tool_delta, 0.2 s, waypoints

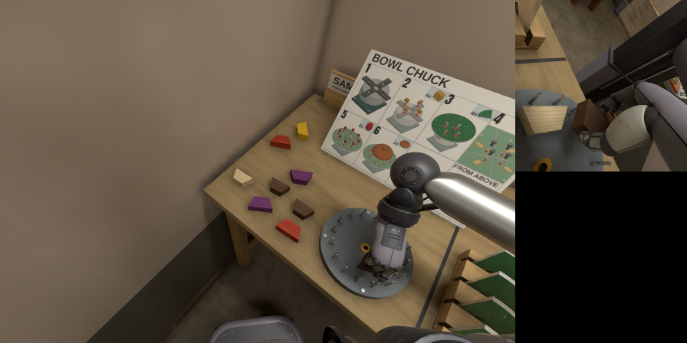R 239 505 136, 0 100 1, -32 1 -95, 16, tips 14 20 105, 13 59 105, 6 38 52, -8 36 47. Base. Head -6 54. Camera 1444, 0 81 58, 100 0 0

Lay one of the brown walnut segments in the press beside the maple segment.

R501502508500500499485t500518495i502482495m500500500r500500500 B500500500 E500500
